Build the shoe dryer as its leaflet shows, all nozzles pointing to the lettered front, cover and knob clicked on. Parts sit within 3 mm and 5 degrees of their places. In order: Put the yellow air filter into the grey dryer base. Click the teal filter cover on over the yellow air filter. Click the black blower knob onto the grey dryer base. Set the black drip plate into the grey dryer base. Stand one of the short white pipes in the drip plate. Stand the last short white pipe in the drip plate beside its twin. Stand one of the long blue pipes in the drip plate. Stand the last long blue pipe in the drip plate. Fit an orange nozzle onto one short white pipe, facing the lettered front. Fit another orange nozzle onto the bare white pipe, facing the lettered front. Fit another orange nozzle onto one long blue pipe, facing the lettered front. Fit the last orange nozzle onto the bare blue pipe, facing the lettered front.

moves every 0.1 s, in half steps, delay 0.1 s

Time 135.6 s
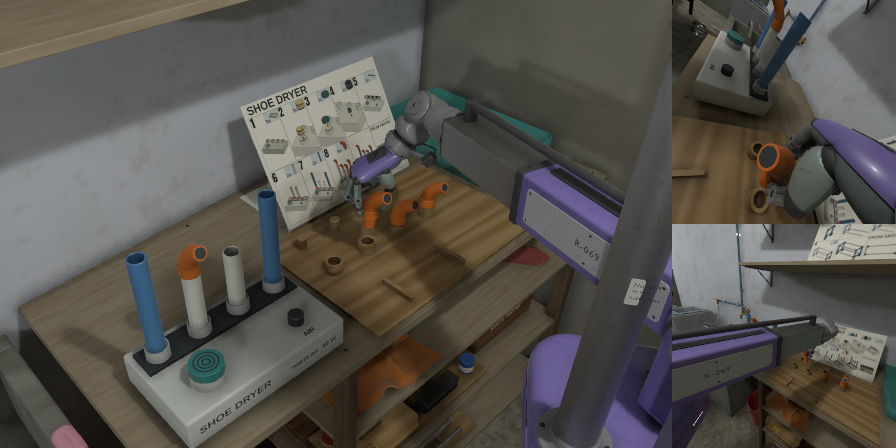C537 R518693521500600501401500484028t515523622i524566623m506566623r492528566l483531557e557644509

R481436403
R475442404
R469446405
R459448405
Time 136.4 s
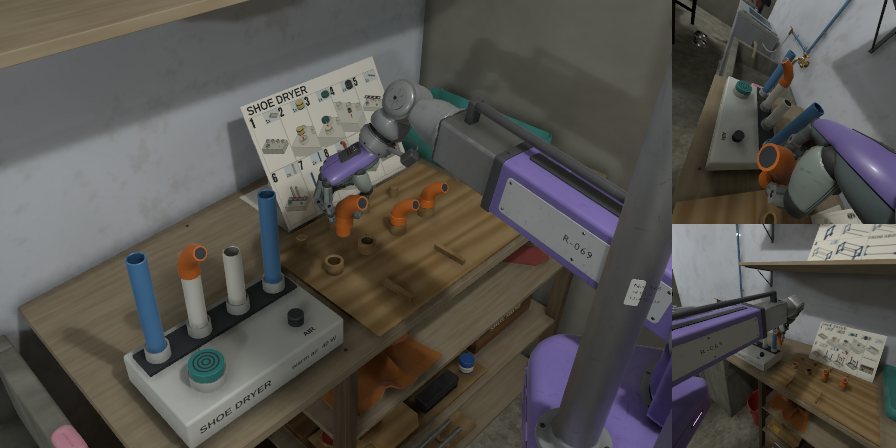C537 R502670483500600501401500484028t515523622i524566623m506566623r492528565l483531557e547624473

R422456429
R412460439
R405464452
R397472465
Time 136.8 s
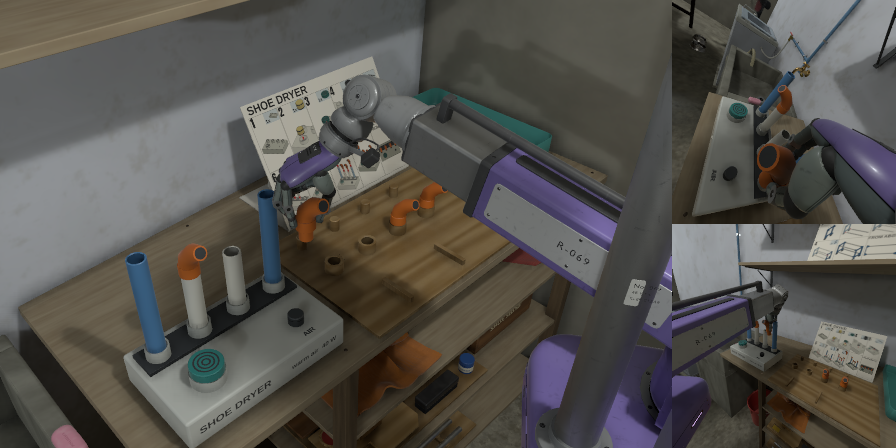C537 R485662469501600501401501484028t515523622i524566623m506566623r492528565l483531557e533617462

R396480479
R400492492
R412506504
R435520510
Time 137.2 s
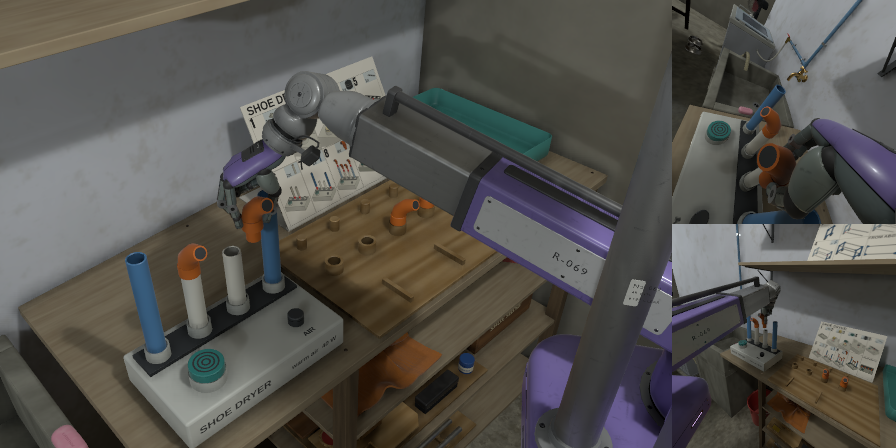C537 R464659466501600500401501484028t515523622i524566623m506566623r492528565l483531557e513613459

R455528510
R478526508
R495518505
R502510502
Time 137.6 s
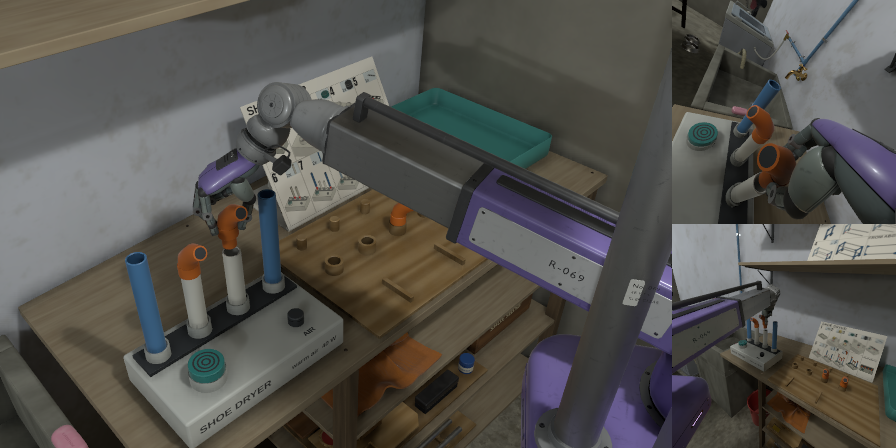C537 R455665468500600500401500484028t515523622i524566623m506566623r492528565l483531557e503618462

hold
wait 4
R504498501
hold
hold
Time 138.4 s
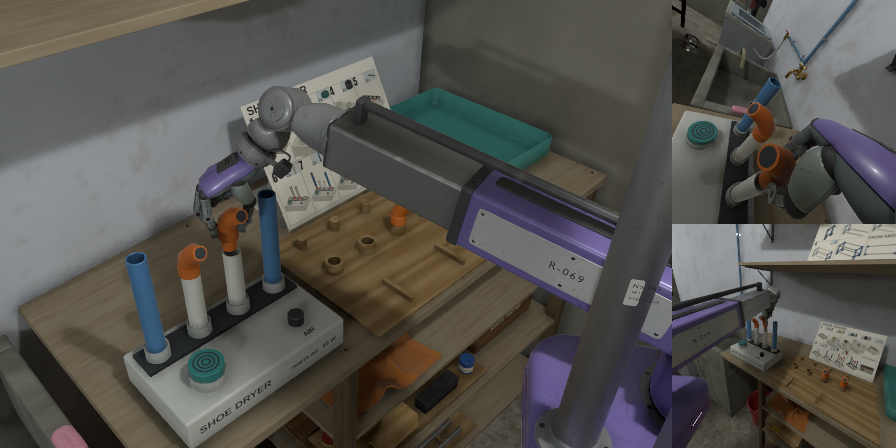C537 R455666468500600500401500484028t515523622i524566623m506566623r492528565l483531557e503619462

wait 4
R504500501498500500500
R504504503496500499500
R504508503494500499500
R504510501
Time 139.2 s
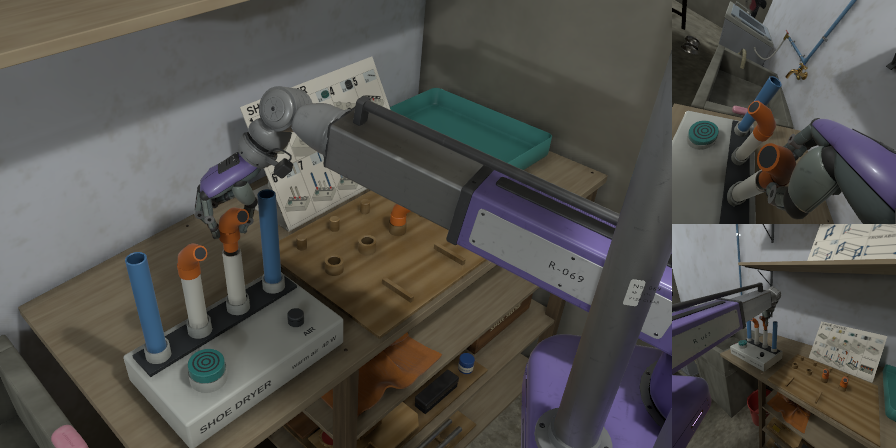C537 R456667468501600498401500484028t515523622i524566623m506566623r492528565l483531557e503620463

R502510500t501523493m500490497r500501498l501500500
R502508498
R502510498
R502510498
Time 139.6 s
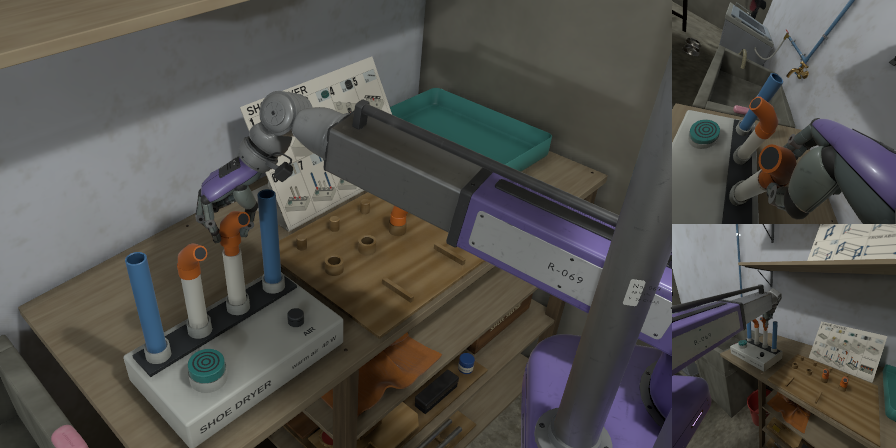C537 R456669468501600497401500484028t514523622i524566623m506566623r493529564l483531556e503621463

R502510500
R502510500
R502510500
R502510500
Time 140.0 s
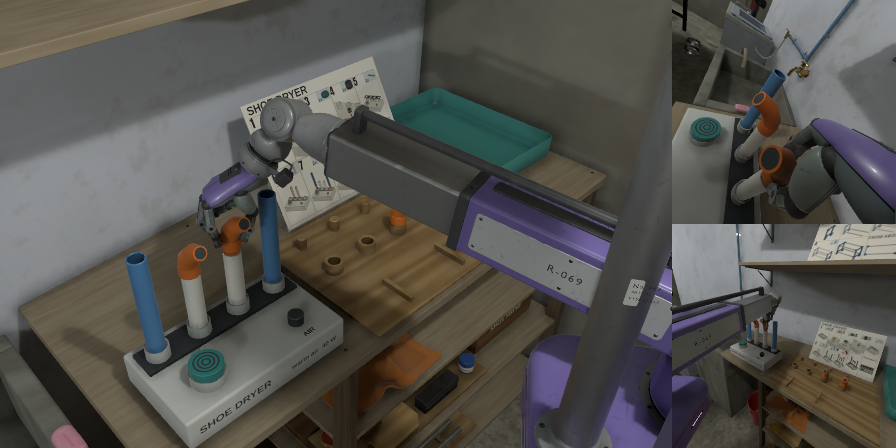C537 R456672468501600497401500484028t514523622i524566623m506566623r493529564l483531556e503624463

R502508498
R502508498
R502506500
R502502500
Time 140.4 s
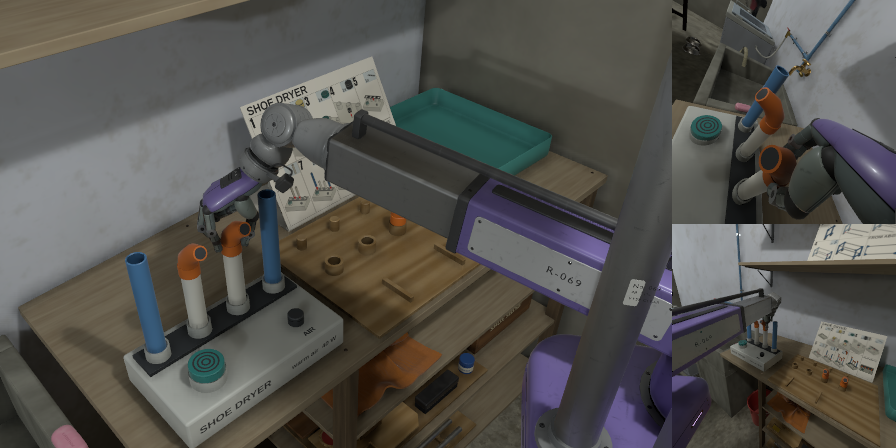C537 R456674468501600497401500484028t514523622i524566623m506566623r493529564l483531556e503626463

hold
hold
R502502500500502500500t504523493m499489496
R502502500500504500500
R502500500500506500500
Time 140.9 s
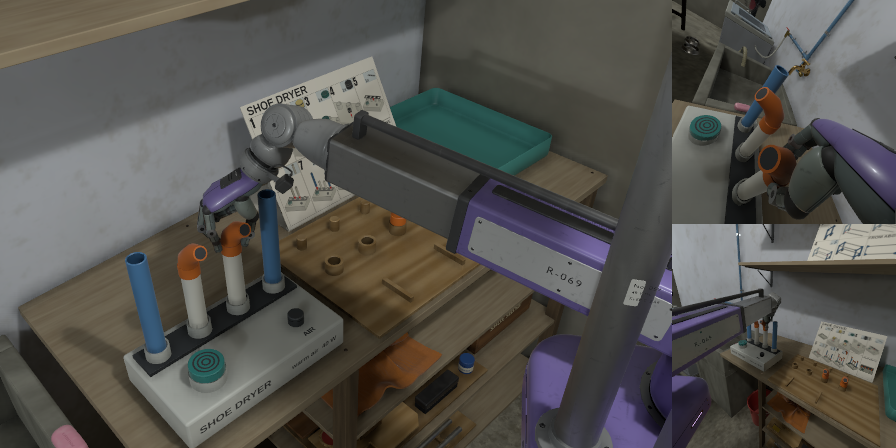C537 R456674468500600497401500485028t514523622i524566623m506566623r493529564l483531556e503626463

R502500500500506500500
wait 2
Rt502518495i499490498m500492497
Rt500506499i500497499m500497499r500500499
R504498499t500499500i500501500m500501500r500499500
Rr499500500
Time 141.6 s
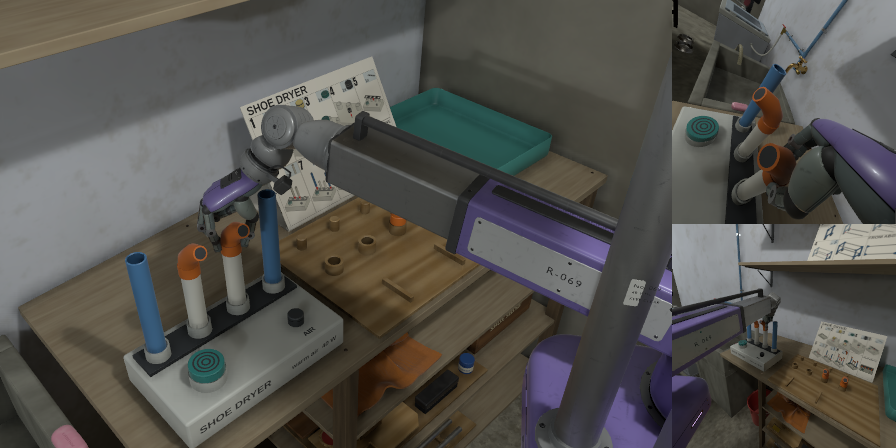C537 R456674468500600497401500488029t515523622i524566623m506566623r493529564l483531556e504626462

Rt500499500i500501500m500501500r500501500
R502500500i500501500m500501500r500501500
Rt500497500i500503500m500503500r500500499
R502496500t500494500i500508500m500509500r499500503l500499503
R502486500t500492500i500511500m500511500r499501505l499500505
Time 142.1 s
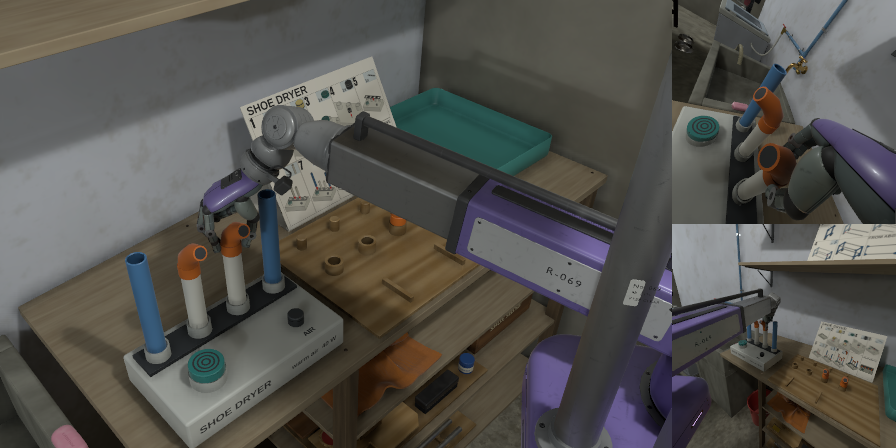C537 R456674468500600497401500488035t515519622i524570623m506569623r493529565l484531557e504626462

R502472500t500491500i500512500m500512500r499501506l499501510
R502450500t500490500i500511500m501511500l499501507
R502426500t500489500i500511500m501511500r500501503
R504410501t500489500i500511499m500512500r500501503l500501502
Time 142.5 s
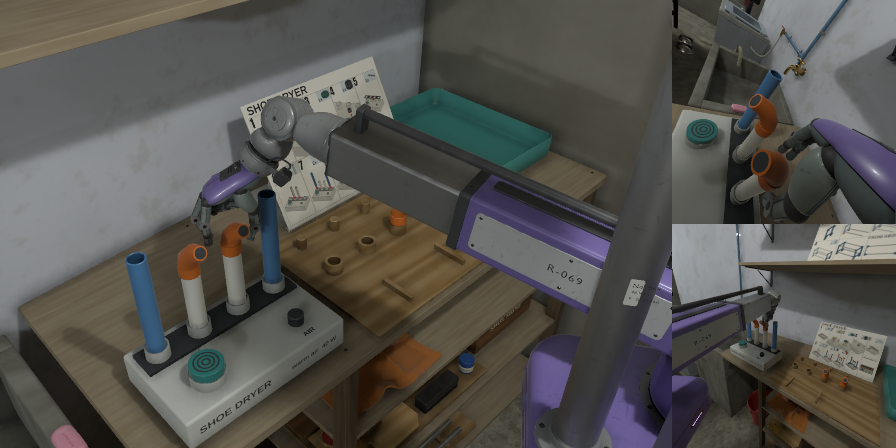C537 R456668468500600497401500488057t515510622i524583623m506582623r492530572l482531564e504621462

R508402503t500491500i500509499m500510500r500501503l501501502
R517414515t500496500r499501503l500501502
R531434532t500499500r499501503l500501502
R549462554t500501500r500500502l500501502
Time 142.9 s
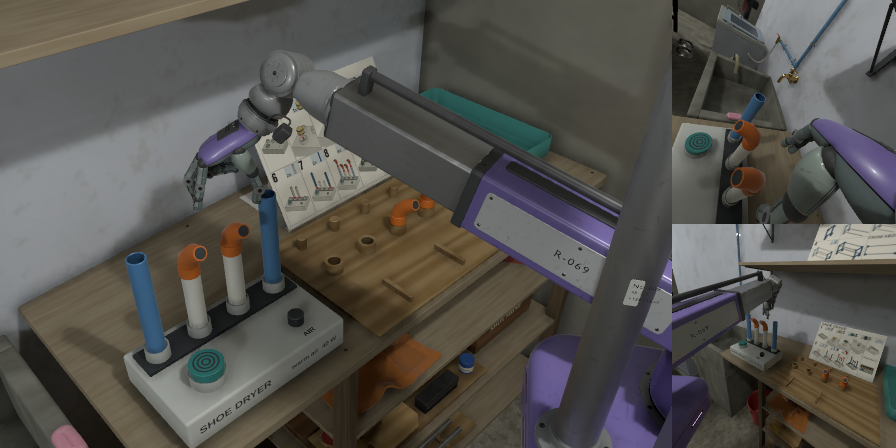C537 R457650469500600497401500488081t515499622i524594622m506595623r492531575l482532567e505606464

R562488571
R569510580502498500500r500500501
R568526584r500500501l500500503
R570538584
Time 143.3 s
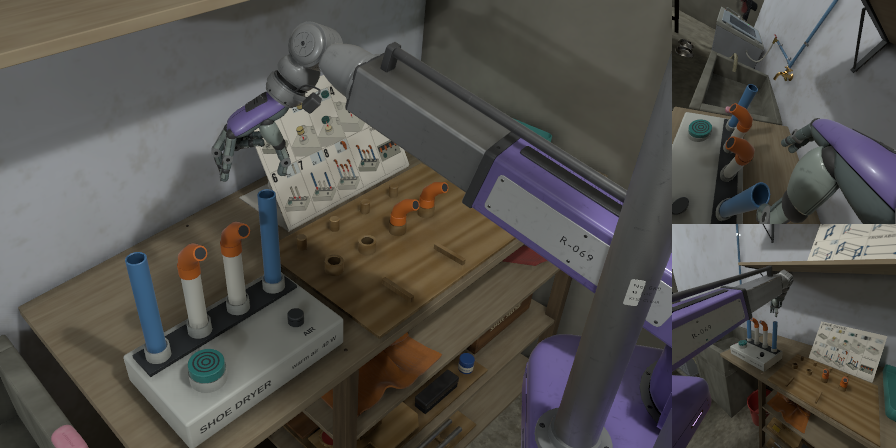C537 R468646483500600498401500488081t515500622i524595622m506596623r491531577l482533568e514603475

R568544584l500500501
R567548579502498498500l500500501
R565550577
R565552577
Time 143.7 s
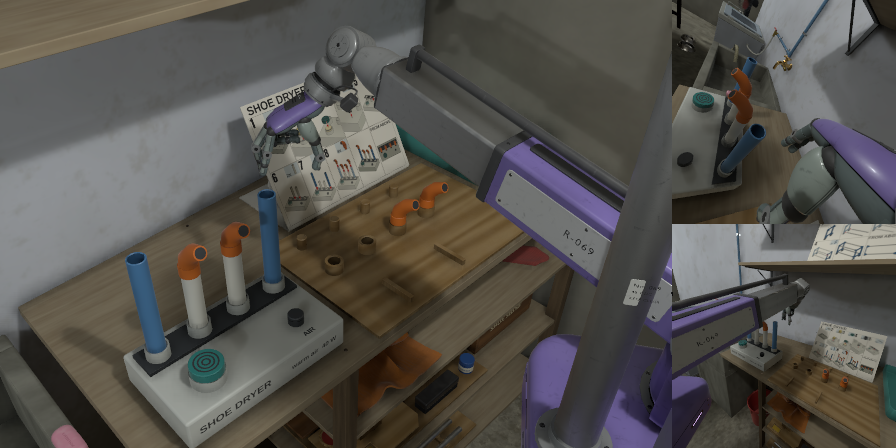C537 R484657502500600498401500486080t515500622i524595622m506596623r491532578l482532570e529613493

R565552577502500500500
R567552576
R568554574502498500500
R570556572
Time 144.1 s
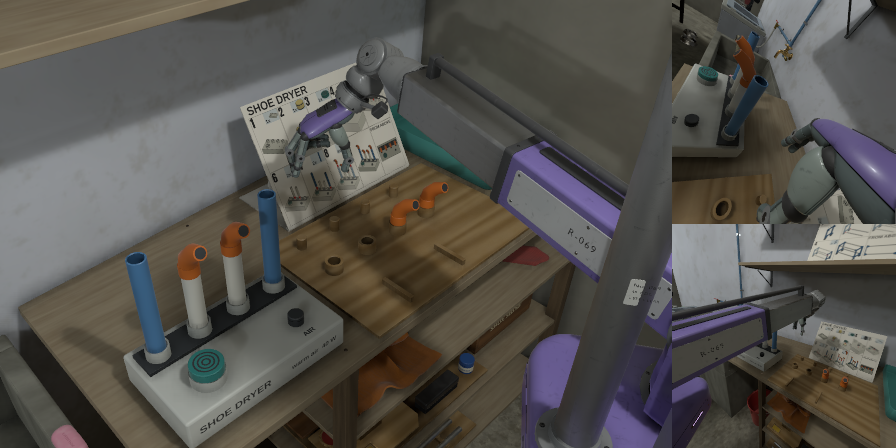C537 R495667516500600499401500486080t515500622i524595622m506596623r491532578l481532571e537620504

R570556570
R572554570
R575554569502500498500
R579552566
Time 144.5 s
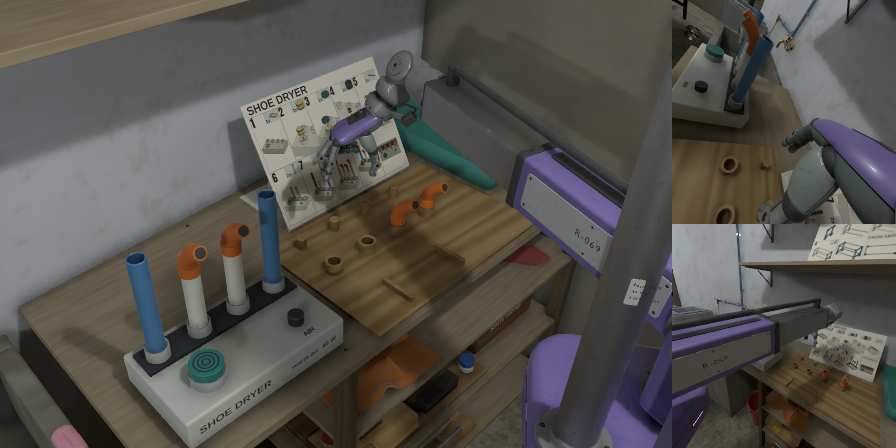C537 R510679531499600499401499485080t515500622i524595622m506596623r491532578l481532571e549630517

R580550560
R578544551
R572538542
R564532530
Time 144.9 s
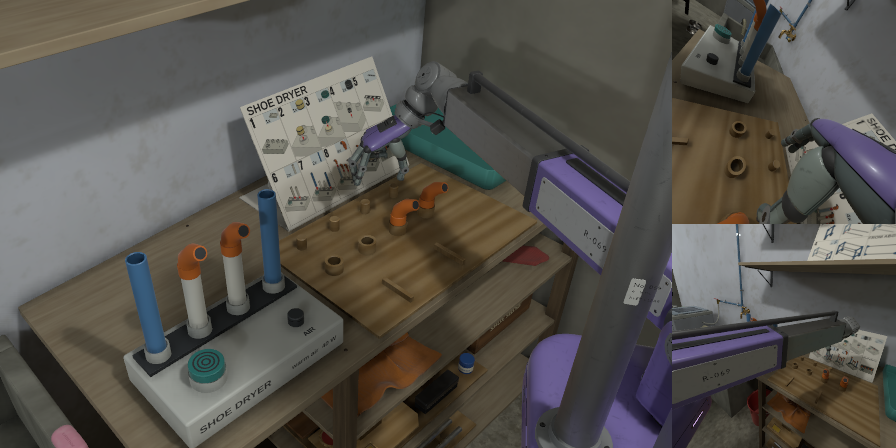C537 R526690544500600500401500485080t515500622i524595622m506596623r491532578l481532571e562639528

R550526517
R531520508
R514514501
R504508499
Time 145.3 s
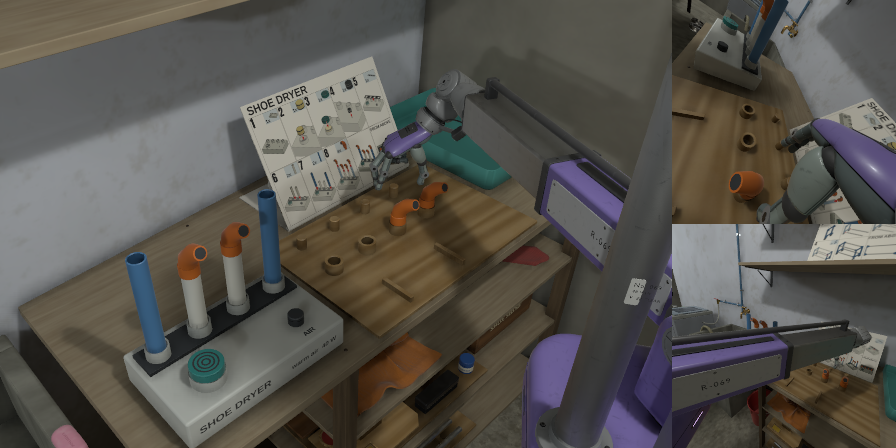C537 R536696549500600500401500485080t515500622i524595622m506596623r491532578l481532571e571645533

hold
hold
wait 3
R501496496
hold
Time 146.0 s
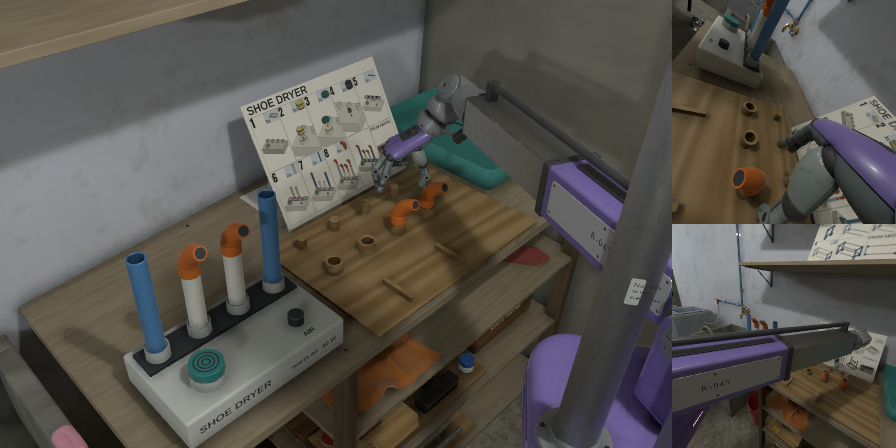C537 R536697549500600500401500485080t515500622i524595622m506596623r491532578l481532571e571646533

hold
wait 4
R503508496t500503500i500497501m500498500
R503520496t500506500i500493502m500494500
R500542498t500510500i500490501m500491500
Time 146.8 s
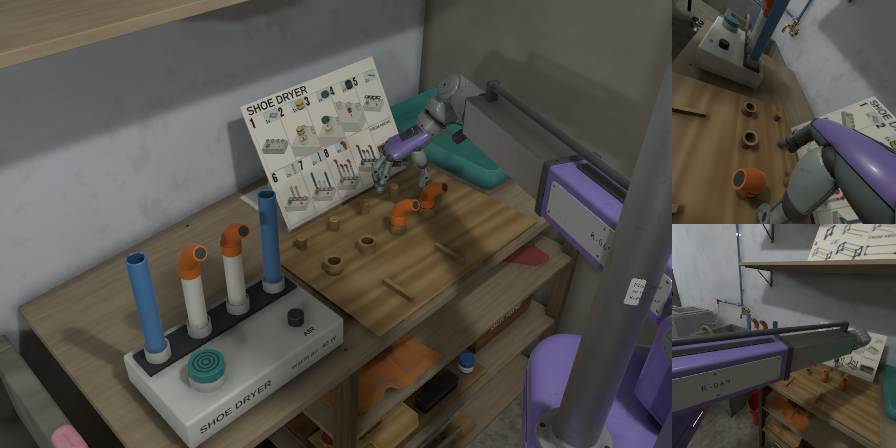C537 R536698549500600500401500485080t515500622i524594622m506595623r491532578l481532571e571646532

R500560498t500511500i500489501m500489500
R500570498t500509500i500489500m500489500
R502566498t500507500i500489500m500489500
R502550498t500505500i500491500m500489500
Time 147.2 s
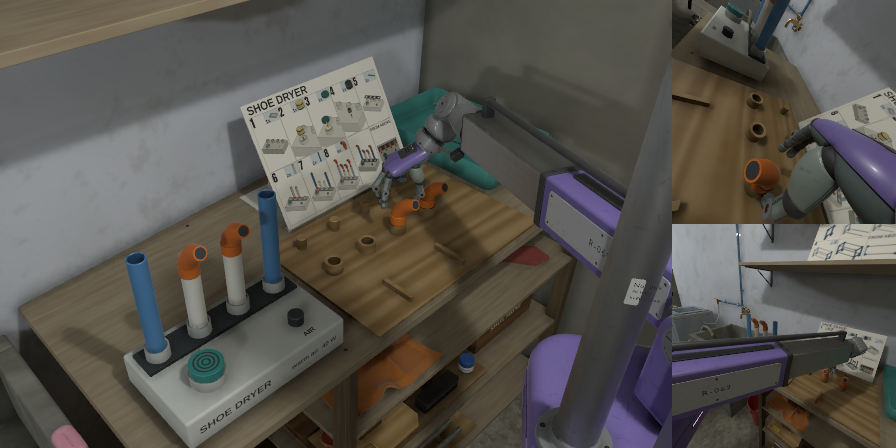C537 R536709549500600500401500485056t515512622i524582623m506583623r491532578l481532571e571656532

R502530498t500505500i500491500m500489500
R502514498t500506500i500493500m500494500
Rt500507500i500494500m500494500
Rt500508500
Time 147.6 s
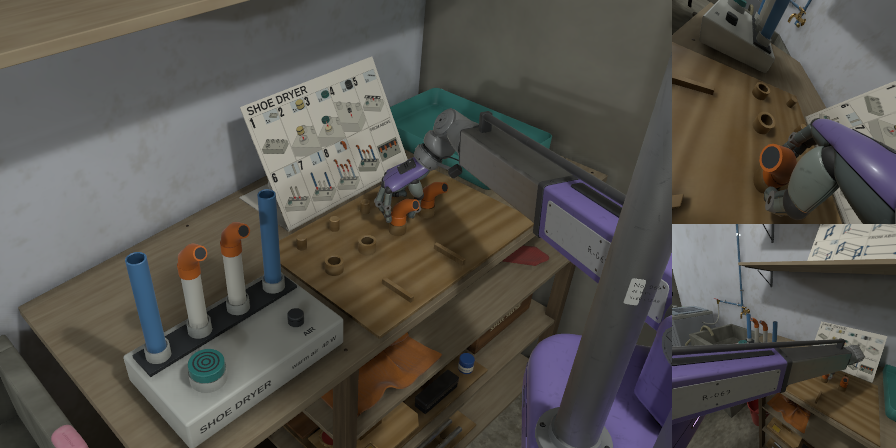C537 R536717549500600500401500485037t515518622i524570623m506571623r491532578l481532571e571663533

R501496496t500504500
Rt500504499i499495499m500497499l501500500
Rt501512496i499491498m500492497r500499496l501499497
Rt502520493i498488497m500489495l502499496
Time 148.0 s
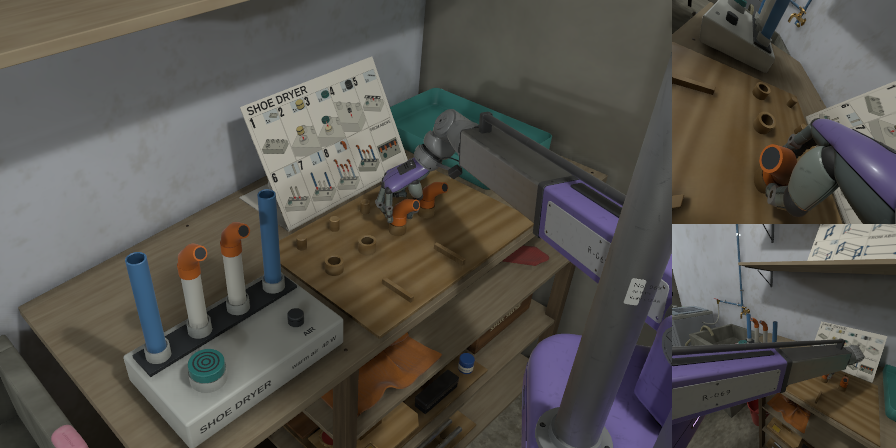C537 R536717548500600500401500485031t515522623i524568623m506568624r491532578l482532571e571663532

Rt502521493r500499496
R502496498t502523493i498488497m499489496r500499496l502500496
R502486498r500499496l501499496
R500472498r500499496l501499496
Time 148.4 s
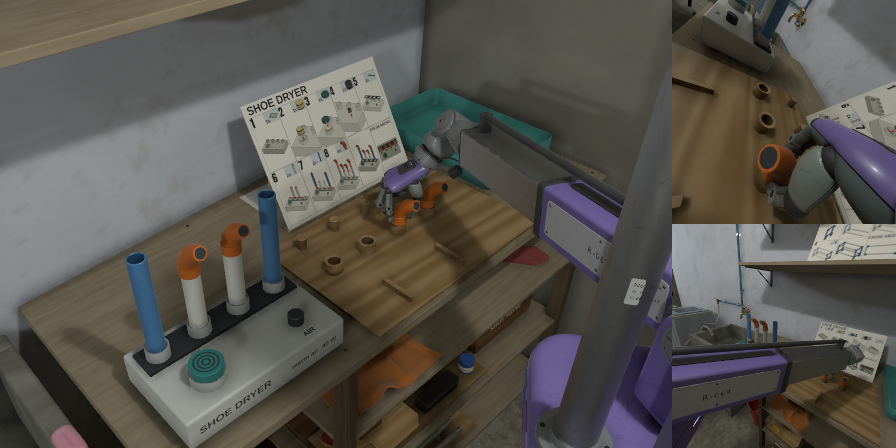C537 R536717548500600500401500485028t515523622i524566623m506567622r492530575l483531566e571663532

R500450498r500499496l501499496
R498430491r500499496l501500496
R489420472r500499496
R477416451r500499496l500500498
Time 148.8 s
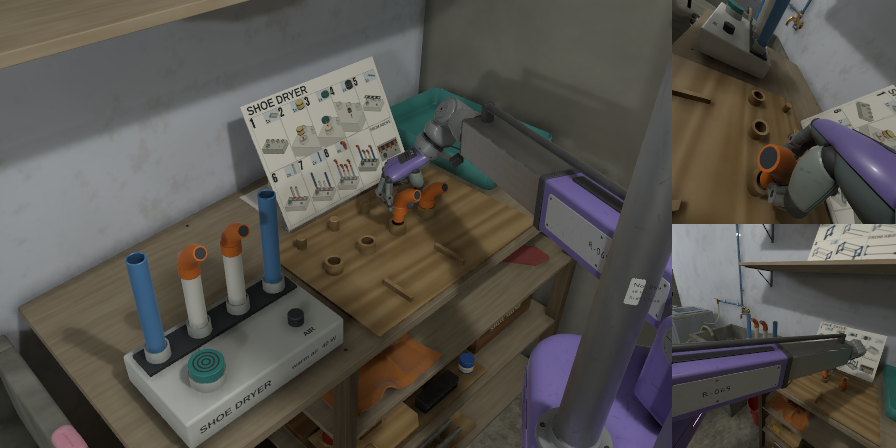C537 R536708548500600500401500485028t515523622i524566623m506566623r492529570l484530561e571655532

R466420431r500500496l500500498
R458428417
R453436412r500500497l500501499
R452440410
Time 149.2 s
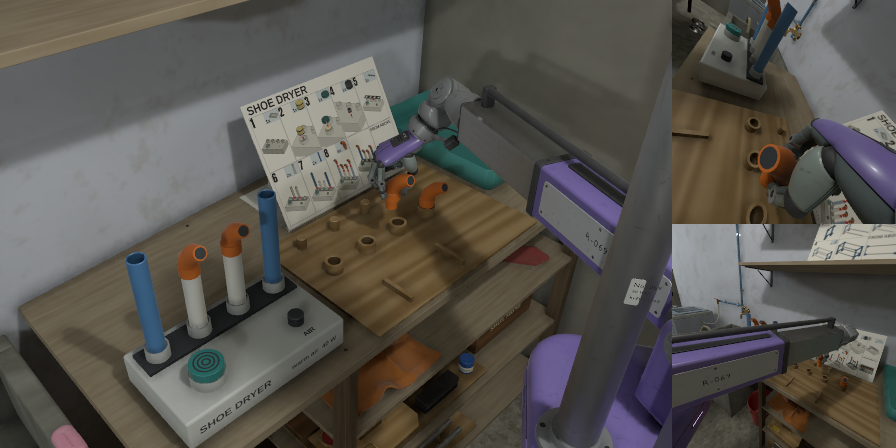C537 R529693535500600500401500485028t515523622i524566623m506566623r492529566l483530557e566642519

R450442409r500500497
R448442409
R445444411
R445446413
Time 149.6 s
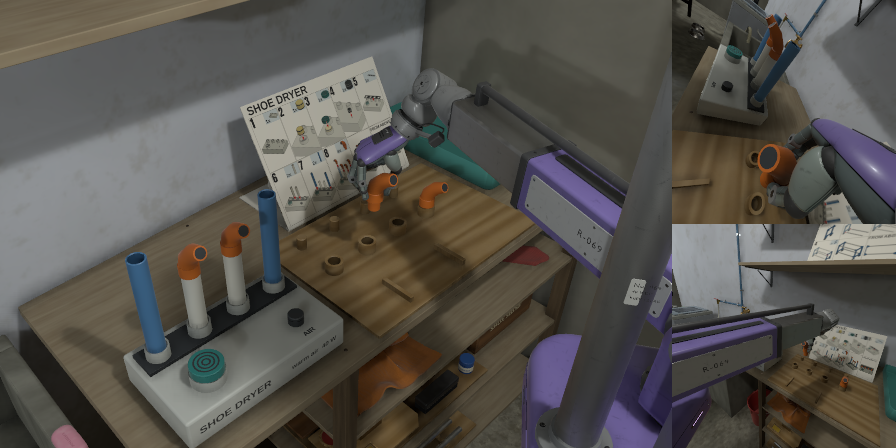C537 R518680517500600501401501485028t515523622i524566623m506566623r492529564l483531557e557631502

R443444412
R443444412
R441444414
R438446415
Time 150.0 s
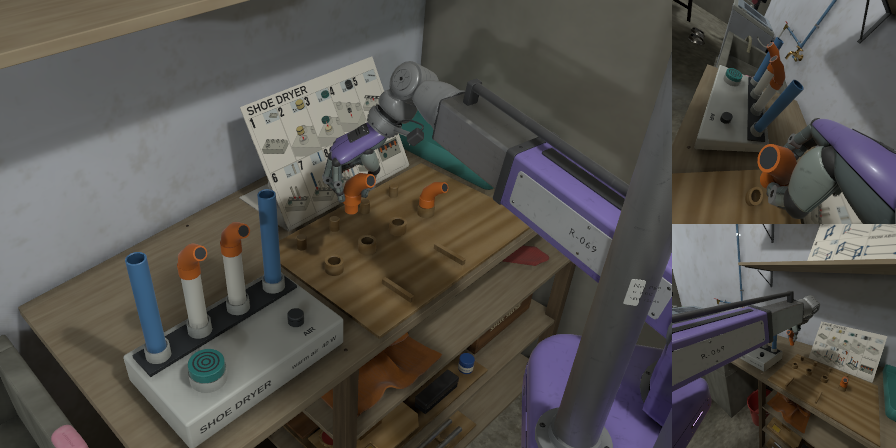C537 R506669499501600501401501485028t515523622i524566623m506566623r492529564l483531556e548622486

R436446417
R436446419
R433446421
R431446422
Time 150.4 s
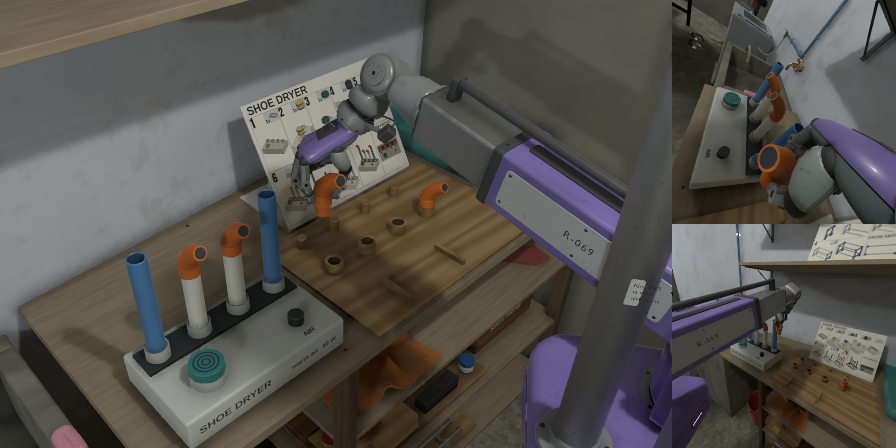C537 R493659482501600501401501485028t515523622i524566623m506566623r492529564l483531556e537613472

R427448423
R424450425
R422452427
R418452428
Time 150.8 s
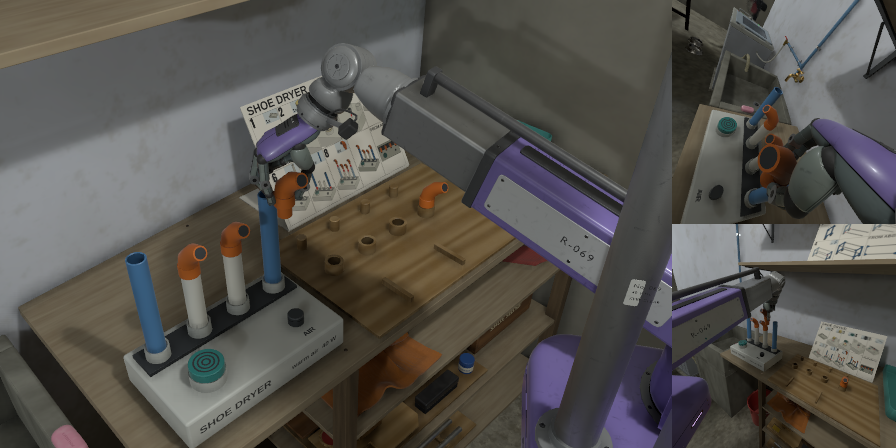C537 R475647464501600500401501485028t515523622i524566623m506566623r492529564l483531556e520602456

R417456434
R414460437
R407464440
R405470444
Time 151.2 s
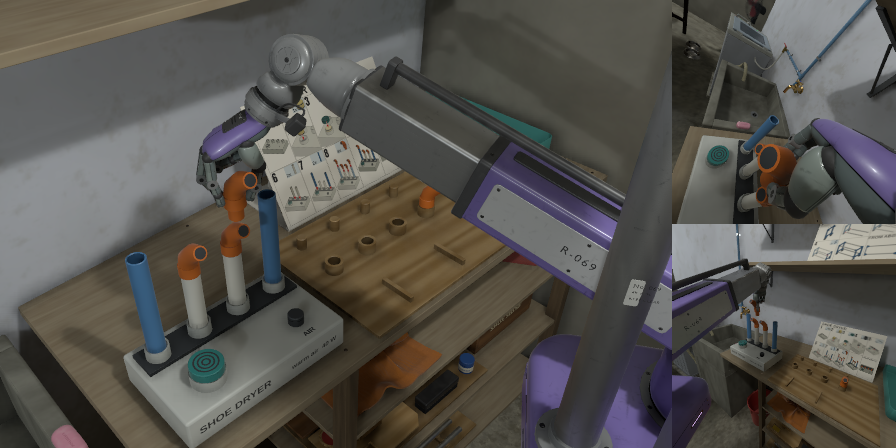C537 R460639452501600500401501485028t515523622i524566623m506566623r492529564l483531556e508597448

R402480449
R401492455
R405508466
R417526476
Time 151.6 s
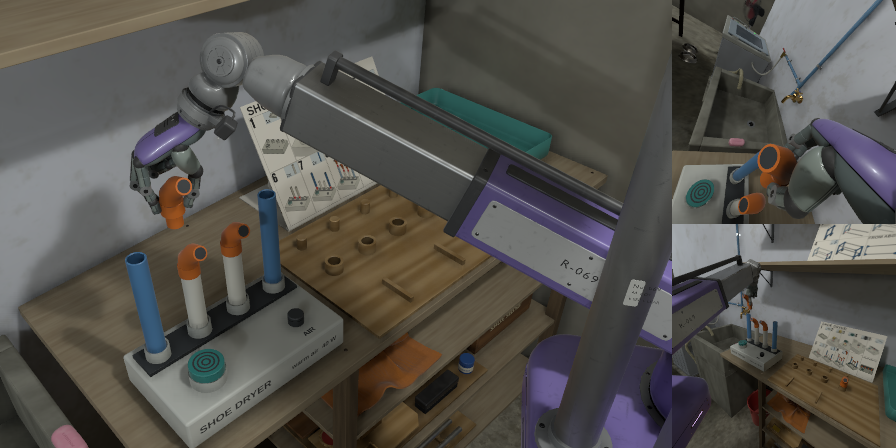C537 R439635441501600500401501485028t515523622i524566623m506566623r492529564l483531556e488592440

R441540487
R466544496
R488536500
R498522500
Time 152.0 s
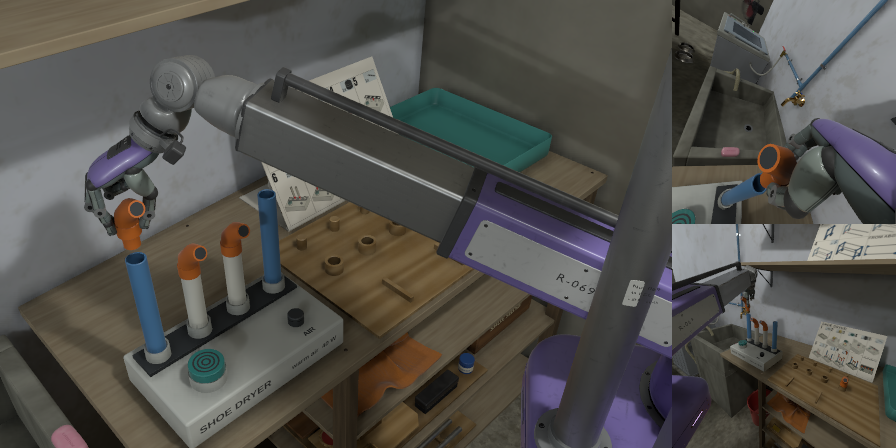C537 R425643438501600500401501485028t515523622i524566623m506566623r492529564l483531556e475598437

R504510501
R504502501500500502500
Ri498487497m500490497
hold
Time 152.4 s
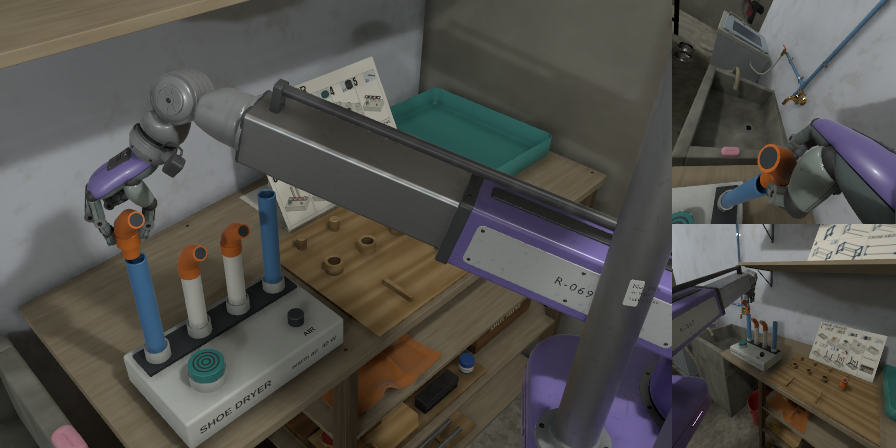C537 R424646438500600500401500485028t515523622i524566623m506566623r492529564l483531556e475601437

hold
hold
R504498503
hold
R504498503
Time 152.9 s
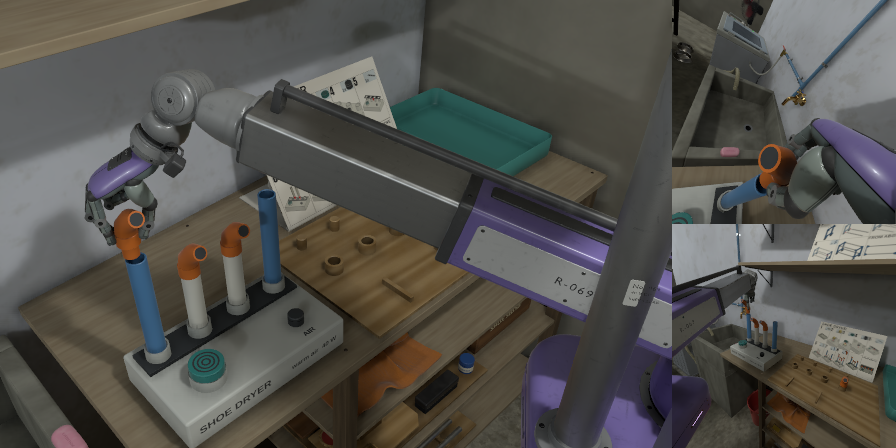C537 R424646438500600500401500485028t514523622i524566623m506566623r492529564l483531556e475601437

hold
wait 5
R504500501498500500500
R506504503496500499500
R505508505494500499500
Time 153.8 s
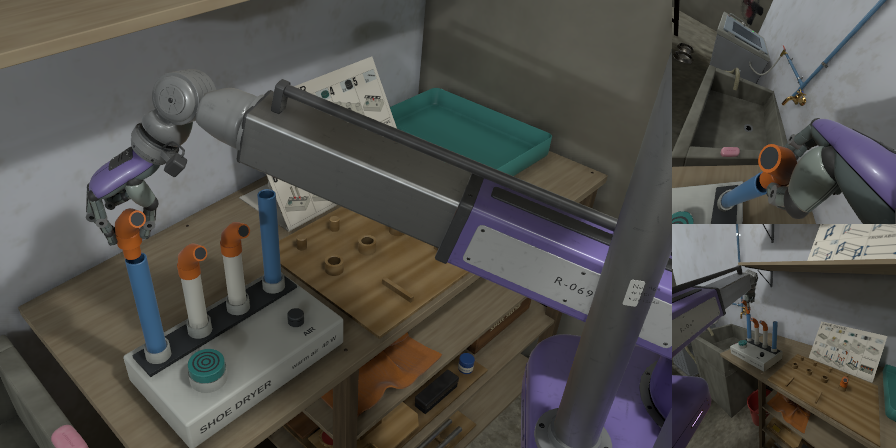C537 R425646438500600499401500485028t514523622i524566623m506566623r492529564l483531556e475602438

R505508505
R504508503
R504510501
R502510500
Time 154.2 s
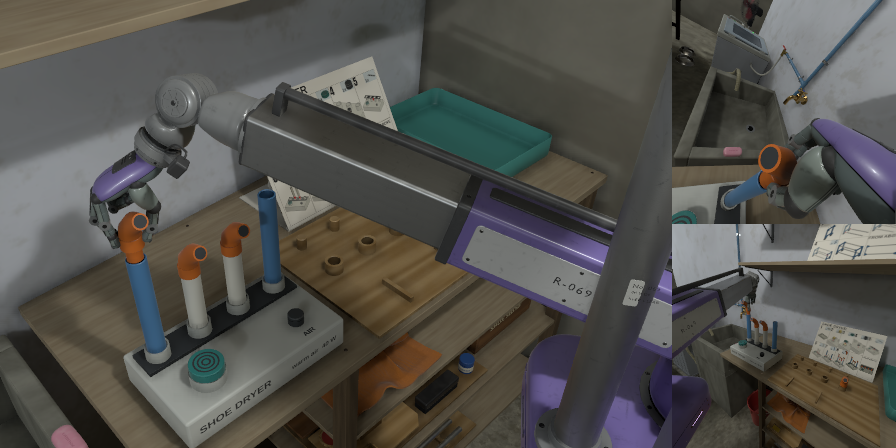C537 R425649439500600497401500485028t514523622i524566623m506566623r492529564l483531556e475603439

R502510500
R502510500
R502510500
R502510500
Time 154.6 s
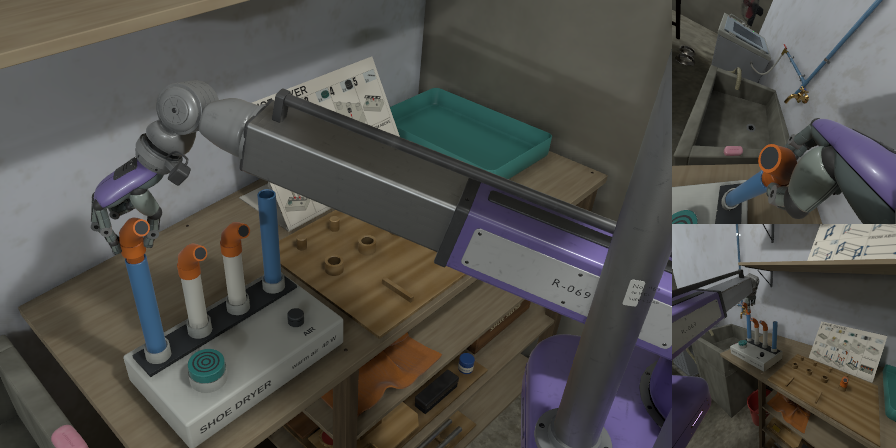C537 R425651439500600497401500485028t514523622i524566623m506566623r492529564l483531556e475606439

R502510500
R504508501
R504508501
R502506500
